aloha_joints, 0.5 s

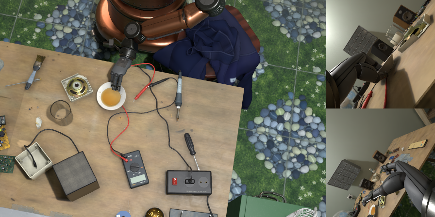R joints 58 9 5 130 109 65 -53, 423 -388 287, 71 69 14, 69 -66 -29, 81, tips 13 -10 103, 18 89 104, 3 90 105, -11 90 102. L joints 24 87 47 93 -7 -61 -74, 652 -13 19, 67 -4 -74, -73 19 -66, 0, tips 13 -31 104, 14 -43 106, 4 -44 106, -10 -46 103. Torso joints 53. Camera 1259 172 1775, -30 1 -95, -18 98 6
[0.426, 1.519, 0.824, 1.627, -0.128, -1.064, -1.298, 0.00, 0.013, -0.031, 0.104, 0.014, -0.043, 0.106, 0.004, -0.044, 0.106, -0.010, -0.046, 0.103, 1.017, 0.162, 0.096, 2.267, 1.900, 1.138, -0.925, 1.00, 0.013, -0.010, 0.103, 0.018, 0.089, 0.104, 0.003, 0.090, 0.105, -0.011, 0.090, 0.102, 0.053]

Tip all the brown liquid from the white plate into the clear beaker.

[0.454, 1.558, 0.806, 1.630, -0.327, -1.118, -1.203, 0.00, 0.018, -0.064, 0.085, 0.016, -0.020, 0.094, 0.004, -0.033, 0.099, -0.009, -0.040, 0.100, 1.017, 0.161, 0.096, 2.268, 1.900, 1.139, -0.925, 1.00, 0.013, -0.010, 0.103, 0.018, 0.089, 0.104, 0.003, 0.090, 0.105, -0.011, 0.090, 0.102, 0.053]
